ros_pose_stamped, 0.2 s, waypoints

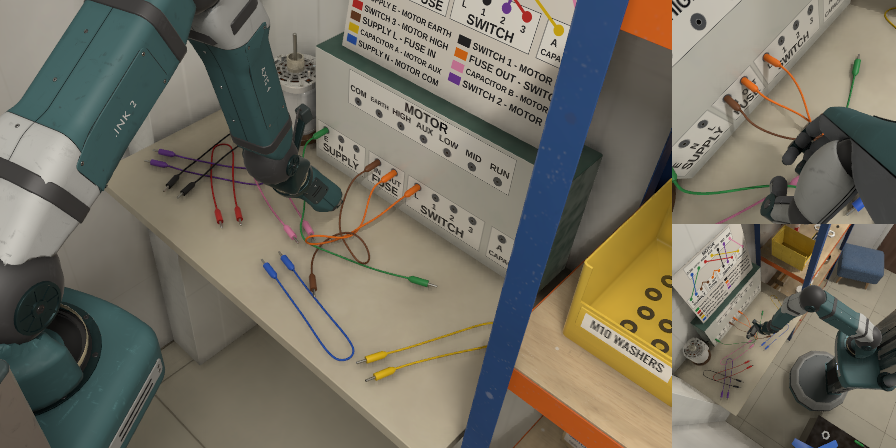R 635 -102 904, 70 44 -56, 0 -79 -61, 8, tips 18 30 106, 18 64 108, 6 43 74. Base. Camera -258 -393 1717, 69 19 -70, 27 -96 1
pose: {position: {x: 0.6348, y: -0.1023, z: 0.9040}, orientation: {x: -0.876, y: 0.123, z: -0.359, w: 0.299}}
gripper: {position: 0.0081}
thumb: {thumb_x: 0.0175, thumb_y: 0.0304, thumb_z: 0.1063}
index: {index_x: 0.0177, index_y: 0.0638, index_z: 0.1078}
middle: {middle_x: 0.0064, middle_y: 0.0433, middle_z: 0.0740}
base: {forward: 0.0000, left: 0.0000, turn_left: 0.000}

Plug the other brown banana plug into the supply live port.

pose: {position: {x: 0.4796, y: -0.1778, z: 0.8840}, orientation: {x: -0.928, y: -0.183, z: -0.312, w: 0.084}}
gripper: {position: 0.0093}
thumb: {thumb_x: 0.0171, thumb_y: 0.0298, thumb_z: 0.1061}
index: {index_x: 0.0176, index_y: 0.0637, index_z: 0.1083}
middle: {middle_x: 0.0064, middle_y: 0.0434, middle_z: 0.0742}
base: {forward: 0.0002, left: 0.0000, turn_left: -0.001}
